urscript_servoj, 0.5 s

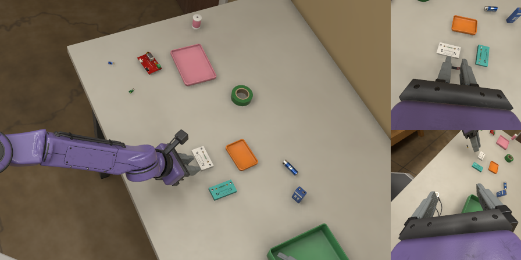R joints 135 83 43 99 122 74 -121, 508 -324 948, 25 75 -62, 93 1 38, 94. L joints 102 14 58 74 64 33 41, 698 -12 849, 64 -34 -69, -50 -87 -3, 24. Torso joints 654. Camera 45 -261 2127, 50 20 -85, 51 -85 10
servoj([2.3526, 1.4465, 0.7485, 1.7295, 2.1323, 1.2935, -2.1099]) # right
rq_move(0) # right
servoj([1.7831, 0.2368, 1.0199, 1.2883, 1.1197, 0.5832, 0.7171]) # left
rq_move(190) # left
set_torso([0.654])

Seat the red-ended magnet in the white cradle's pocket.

servoj([1.6057, 0.0582, 1.1622, 0.7637, 1.6076, 0.7095, -0.0814]) # left
rq_move(208) # left
